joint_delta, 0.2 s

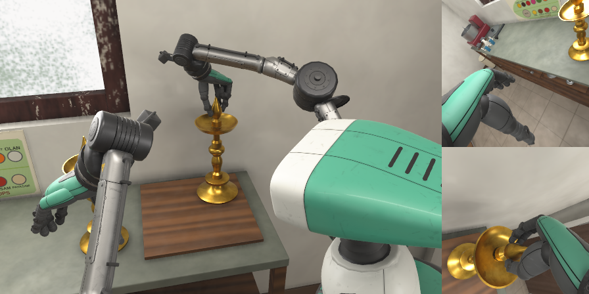R joints 160 37 -146 62 98 -115 100, 531 -467 1089, -13 5 -99, -29 -96 -1, 30, tips 14 23 124, 24 67 126, 6 69 125, -10 43 56, -22 42 51. L joints 117 36 -52 100 72 -114 53, 520 133 1138, 0 0 -100, -100 0 0, 96, tips 15 12 123, 21 -106 124, 4 -106 125, -13 -107 122, -28 -104 102. Torso joints 137. Base. Camera 143 514 1568, 31 -81 -50, -94 -35 -1

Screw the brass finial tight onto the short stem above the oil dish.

R514526520540473511482503t500498500i500502500m500502500r500499501l500500500 L499500500501500500501500 B500500500
